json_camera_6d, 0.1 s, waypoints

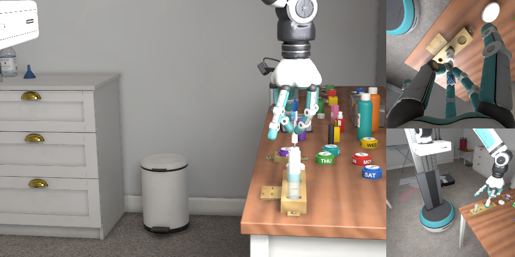R 217 -3 1318, 2 97 22, 96 4 -29, 2, tips 0 -9 145, 89 -29 145, 6 8 146, -5 7 146, -100 -32 140. Base. Camera 433, -2 -98 -22
{"arm": {"position": [0.217, -0.003, 1.318], "rotation": [0.294, -0.218, 0.930, 0.955, 0.042, -0.292], "gripper": 0.002, "thumb": [0.000, -0.009, 0.145], "index": [0.089, -0.029, 0.145], "middle": [0.006, 0.008, 0.146], "ring": [-0.005, 0.007, 0.146], "little": [-0.100, -0.032, 0.140]}, "base": [0.000, 0.000, 0.000]}

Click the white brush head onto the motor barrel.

{"arm": {"position": [0.217, -0.002, 1.318], "rotation": [0.291, -0.220, 0.931, 0.957, 0.044, -0.288], "gripper": 0.010, "thumb": [0.000, 0.014, 0.128], "index": [0.090, -0.029, 0.144], "middle": [-0.008, -0.012, 0.129], "ring": [0.008, -0.011, 0.131], "little": [-0.100, -0.032, 0.141]}, "base": [0.000, 0.000, 0.000]}
